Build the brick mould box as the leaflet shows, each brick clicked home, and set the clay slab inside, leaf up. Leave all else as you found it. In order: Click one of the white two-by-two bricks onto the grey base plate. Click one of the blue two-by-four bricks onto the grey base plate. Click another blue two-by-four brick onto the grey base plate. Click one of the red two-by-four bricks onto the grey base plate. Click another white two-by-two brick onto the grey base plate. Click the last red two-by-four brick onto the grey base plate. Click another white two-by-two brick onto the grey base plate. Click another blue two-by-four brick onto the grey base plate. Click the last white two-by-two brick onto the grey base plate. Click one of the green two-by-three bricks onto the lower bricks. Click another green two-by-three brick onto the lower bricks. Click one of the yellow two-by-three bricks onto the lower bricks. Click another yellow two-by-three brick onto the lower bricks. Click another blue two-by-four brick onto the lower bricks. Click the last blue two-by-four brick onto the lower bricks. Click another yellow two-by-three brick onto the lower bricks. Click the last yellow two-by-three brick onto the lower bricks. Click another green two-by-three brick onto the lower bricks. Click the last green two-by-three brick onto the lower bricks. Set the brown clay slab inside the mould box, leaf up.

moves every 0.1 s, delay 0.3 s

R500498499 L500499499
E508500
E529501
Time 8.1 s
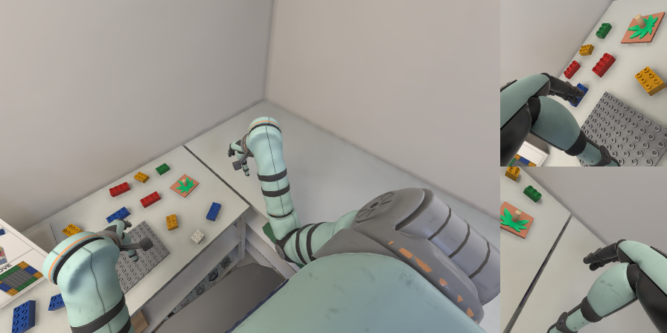C550 R493617350500600500444500583080t513490603i518589604m503589605e531627290 L423632292500600500556500417081t513510603i518411604m503411605e452630215 E466547

E560502
E592503
E620504
E639504
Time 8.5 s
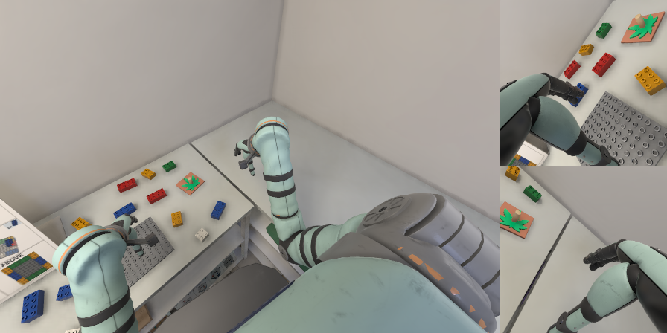C550 R497617350500600500447500585080t513490603i518589604m503589605e533627288 L426632294500600500553500415081t513510603i518411604m503411605e451630217 E468547

E648504
E646504
E634504
E612504
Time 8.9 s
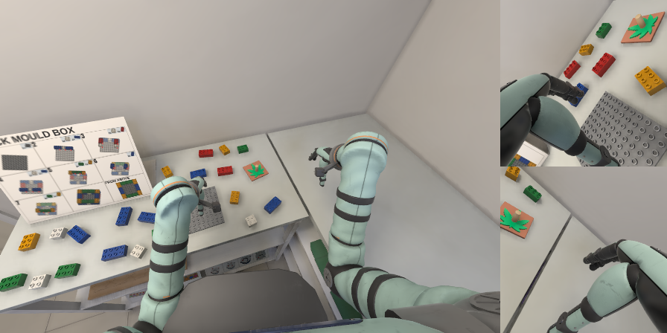C552 R559616333500600500499500600080t513490603i518589604m503589605e557626262 L469631323500600500501500400081t513510603i518411604m503411605e450630244 E500548

E581503
R499499499 E547502
hold
hold
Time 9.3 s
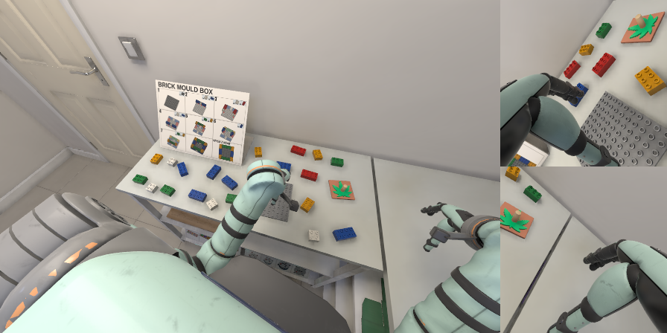C552 R601616290500600500549500587080t513490603i518589604m503589605e564626229 L518631326500600500451500413081t513510603i518411604m503411605e462630266 E530549

hold
hold
hold
hold
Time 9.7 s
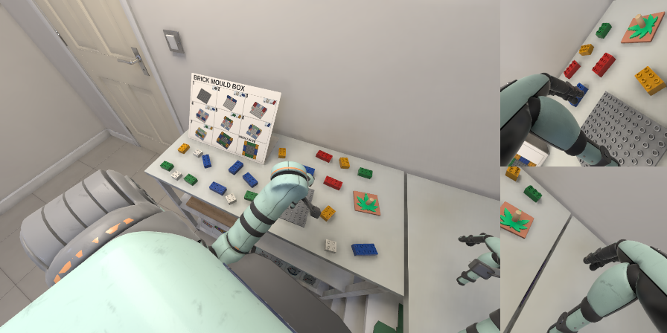C552 R609616272500600500563500578080t513490603i518589604m503589605e562626218 L533631322500600500437500422081t513510603i518411604m503411605e468630272 E539549

hold
hold
Li501500500m501500500
Li502500500
Lm502500500
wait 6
Ri501500500m501500500
Ri502500500
Rm502500500
hold
hold
hold
hold
B500501501
B499509507
B496523516
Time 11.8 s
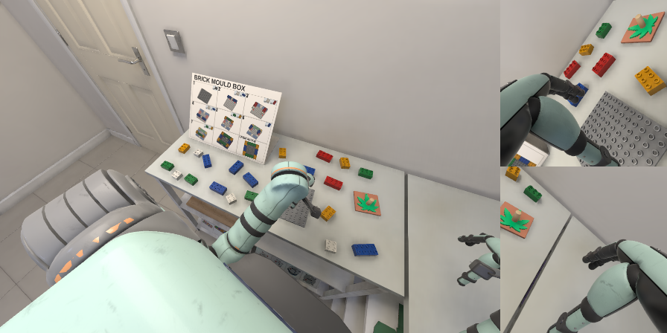C552 R609616272500600500563500578080t513490603i520589604m505589605e562626218 L533631322500600500437500422081t513510603i520411604m506411605e468630272 E539549

B494537525
B492548533
B490554538
B490555539
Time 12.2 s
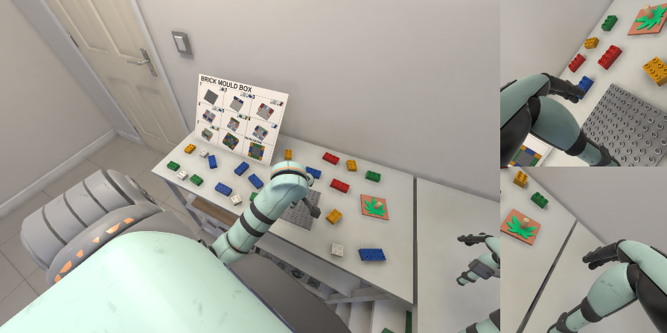C552 R607617273499600501563500578080t513490603i520589604m505589605e561626219 L531631323499600500437500422081t513510603i520411604m506411605e467630273 E539549

B491551536
B492543530
R504500496 B495531522
B498516511
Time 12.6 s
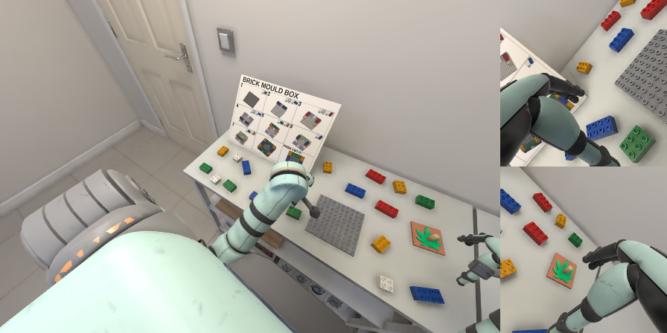C552 R609616272500600500563500578080t513490603i520589604m505589605e566626215 L533631321500600499437500422081t513510603i520411604m506411605e472630269 E539549

hold
hold
hold
hold
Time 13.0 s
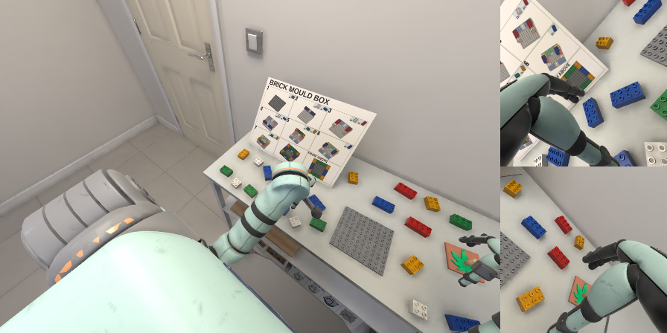C552 R610615272501600500563500578080t513490603i520589604m505589605e565626217 L534631321500600499437500422081t513510603i520411604m506411605e471629271 E539549

hold
hold
hold
hold
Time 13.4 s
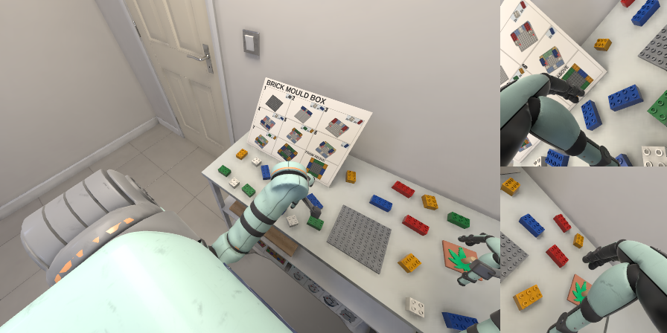C552 R608616273500600500563500578080t513490603i520589604m505589605e562626219 L533631322500600500437500422081t513510603i520411604m506411605e467630272 E539549

hold
hold
R499497501
R498494506501497498500
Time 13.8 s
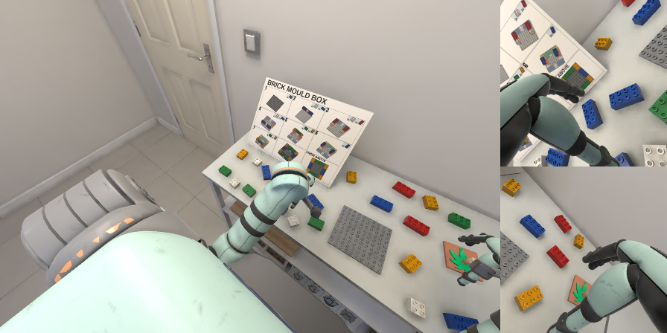C552 R609616272500600500563500578080t513490603i520589604m505589605e563626218 L533631322500600500437500422081t513510603i520411604m506411605e468630272 E539549

R497489513503493496500e515498495
R497484521505489494500e526495491
R494481527506485492500e534492490
R489480531506481491500e541487489
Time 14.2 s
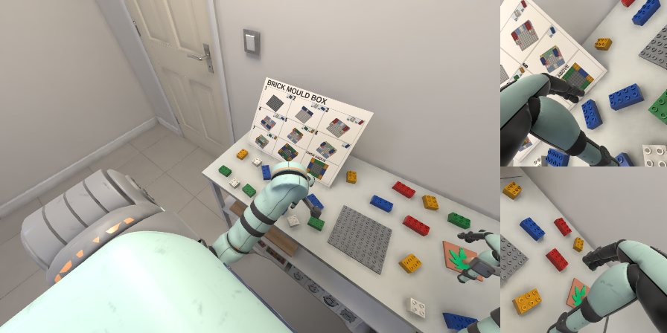C552 R608614275502600501560498580080t513490603i520589604m505589605e563626219 L533631322500600500437500422081t513510603i520411604m506411605e468630272 E539549

R484483532505478491500e547481486
R481488530503476493500e552473483
R480497523500475494500e555466480
R483507513497477496500e554458476
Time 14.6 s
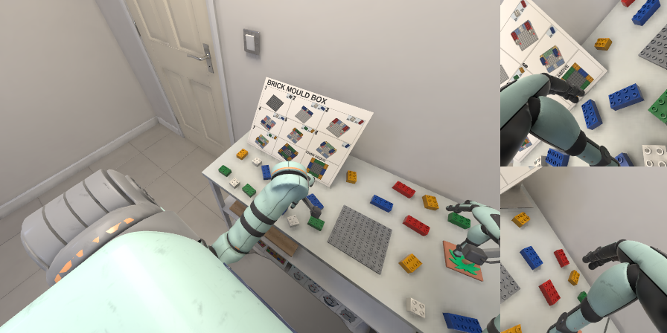C552 R605607288513599510537485592080t513490603i520589604m506589605e577622215 L533631322500600500437500422081t513510603i520411604m506411605e468630272 E539549

R491515502494481500500e551451473
R501521491492485503500e546443470
R514523481490491504500e539439468
R527521471490498506500e531435466
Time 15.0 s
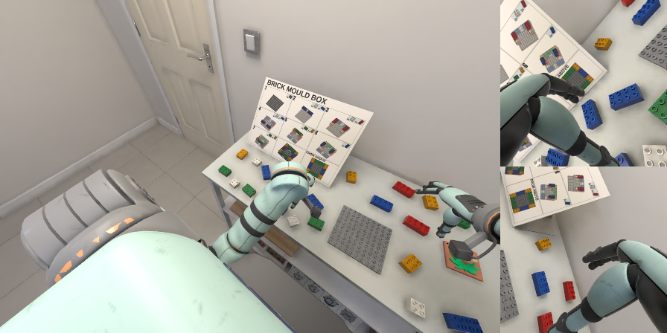C552 R598608296517598512503487599080t513490603i520589604m506589605e601608207 L533631322500600500437500422081t513510603i520411604m506411605e468630272 E539549

R538516464492505507500e521436465
R546509459494511507500e512438463
R550502456497514506500e504440466
R551496456499517505500e497449466
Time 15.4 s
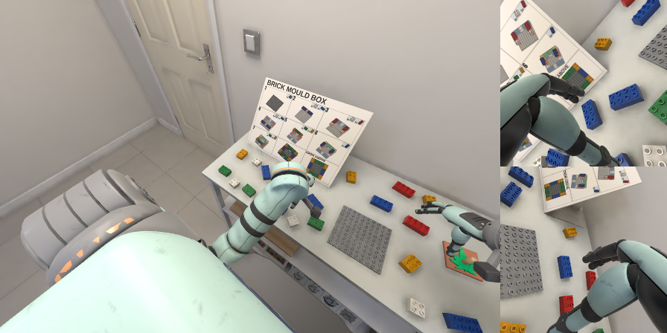C552 R604618288512599501493500600080t513490603i520589604m506589605e618582194 L533631322500600500437500422081t513510603i520411604m506411605e467630272 E539549

R547490459501517503500e493457472
R541487463503516502500e490464475
R534487468503514501500e490474480
R525488475503511500500e491480485
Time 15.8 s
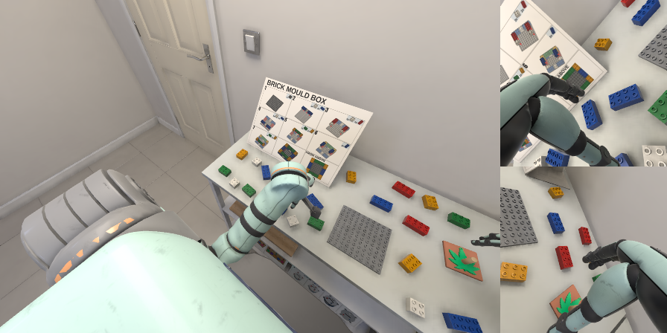C552 R625620270502600495513505599080t513490603i520589604m506589605e620556178 L533631322500600500437500422081t513510603i520411604m506411605e467630272 E539549

R515492483502507499500
R506495492500504499500
hold
R499498500500500500500
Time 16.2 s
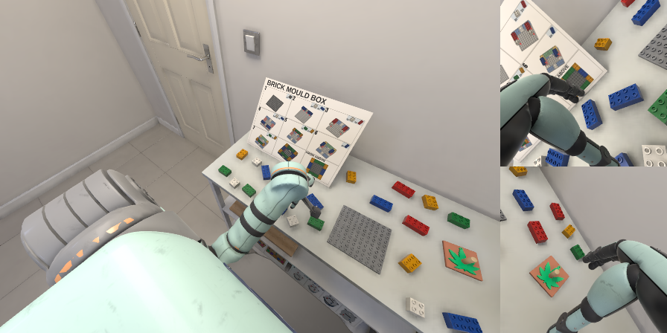C552 R641615256499600500534501594080t513490603i520589604m506589605e616543169 L533631322500600500437500422081t513510603i520411604m506411605e467630272 E539549

hold
R498499500
L499498500
L502497501501502499500
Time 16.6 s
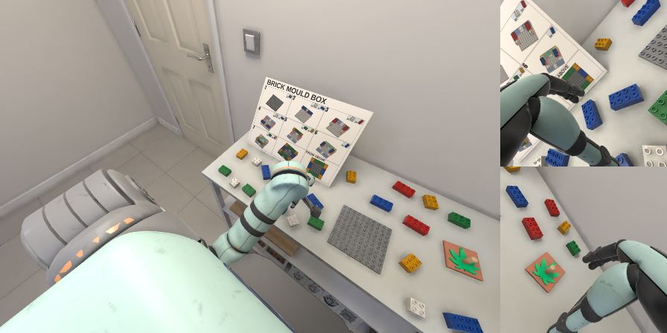C552 R643614254500600500537500593080t513490603i520589604m506589605e615542168 L533631322500600500437500422081t513510603i520411604m506411605e468630272 E539549

L506496502503505498500e493500514
L510494502505508497500e488500525
L512493503506511496500e486499533
L514493503507513496500e484497541
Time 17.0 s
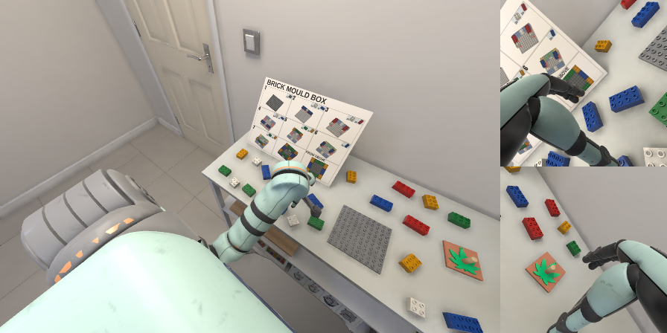C552 R643614254500600500537500593080t513490603i520589604m506589605e615542168 L533630322500600500436501423081t513510603i520411604m506411605e468630273 E539549

L514494503507515497500e481492549
L512497503506517498500e478486556
L507500505505518499500e475478561
L500502509504517501500e473469563
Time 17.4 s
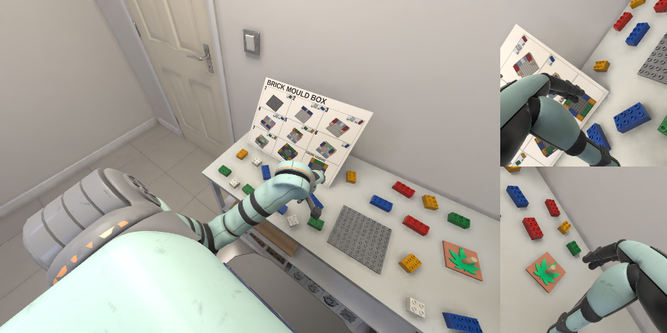C552 R643614254500600500537500593080t513490603i520589604m506589605e615542168 L539628324506599510426510434081t513510603i520411604m506411605e462629287 E539549

L492504515502515504500e472458564
L483506522500512507500e471448561
L474504530498507508500e469440555
L466500537496502509500e468433547
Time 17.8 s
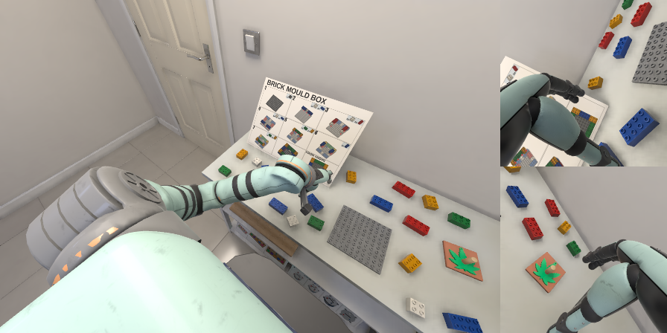C552 R643614254500600500537500593080t513490603i520589604m506589605e615542168 L543629327508598517410515459081t513510603i520411604m506411605e451620312 E539549

L459494544495497509500e467428537
L455486548495492507500e467426525
L451479549495488505500e467428513
R499498499 L451472547496484502500e468432503
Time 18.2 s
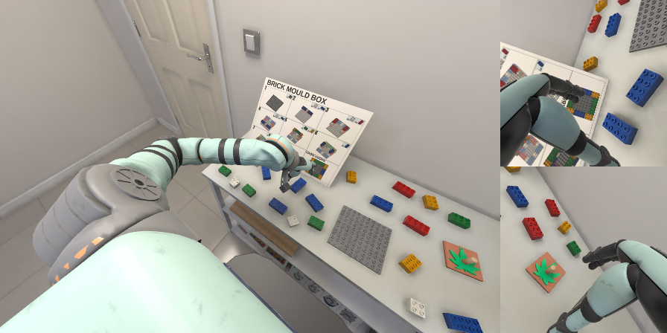C552 R643614254500600500537500593080t513490603i520589604m506589605e615542167 L533631338499599515406504467081t513510603i520411604m506411605e438595336 E539549

L452468544496482500500e471440495
L454466539496482498500e472448488
Re501500502 L459466533498483496500e476456484
L464468527499484495500e479464483
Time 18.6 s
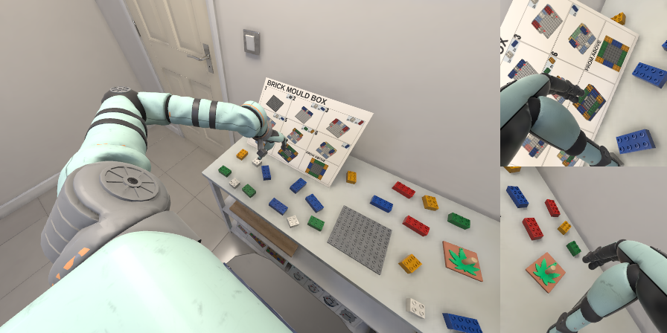C552 R643614254500600500537500593080t513490603i520589604m506589605e615542167 L510621362490599506415494448081t513510603i520411604m506411605e424564342 E539549

L470472520499486495500e484472484
L477477514499489495500
L485485509500493497500
L492492504500497499500
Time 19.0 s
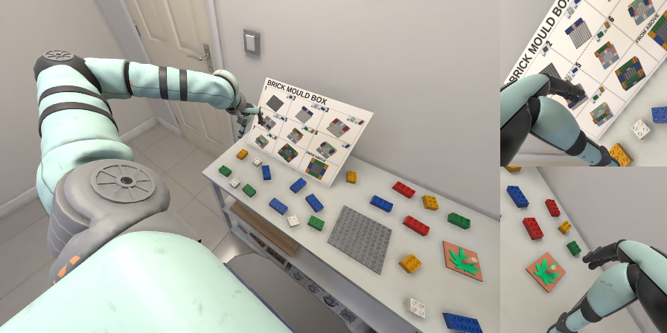C552 R643614254500600500537500593080t513490603i520589604m506589605e615542167 L493607375496600501431498428081t513510603i520411604m506411605e412543335 E539549

hold
L499498500
hold
hold
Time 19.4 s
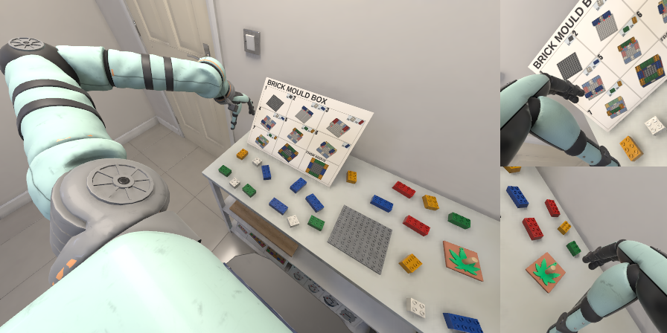C552 R643614254500600500537500593080t513490603i520589604m506589605e615542167 L487602379500600500437500422081t513510603i520411604m506411605e408537331 E539549

hold
hold
L499498498
hold
L499498499
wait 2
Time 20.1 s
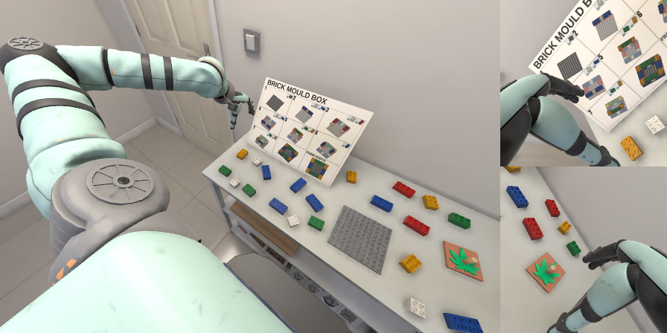C552 R643614254500600500537500593080t513490603i520589604m506589605e615542167 L487602379500600500437500422081t513510603i520411604m506411605e408537331 E539549

R499500499 L499500499
R499506500e501510500 L499506499e500508501
R500514500e502520500 L500515499e500518502
R500522499e502525500 L500522500e501523503
R500522500e502523501 L500521500e501521502
